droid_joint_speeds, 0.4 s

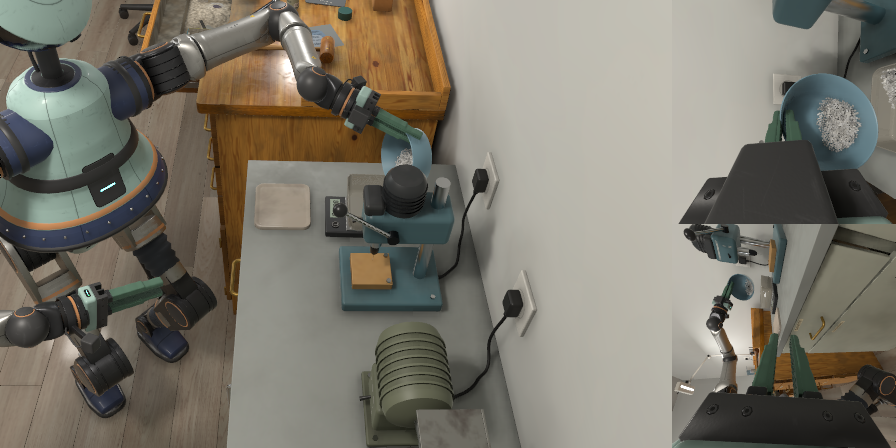R joints 34 64 -51 120 132 -32 -161, 392 -74 56, 21 95 -22, -3 -21 -98, 16. L joints 120 79 -111 115 29 -61 -4, 565 458 226, 89 38 -26, -16 -28 -95, 5. Torso joints 258. Camera 1090 -424 1075, -42 52 -74, 73 68 7

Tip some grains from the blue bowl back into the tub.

[0.00, 0.00, 0.00, 0.00, 0.00, 0.00, 0.00, 0.79, -0.09, -0.01, -0.04, 0.19, -0.39, -0.13, 0.15, 0.99, 0.000]
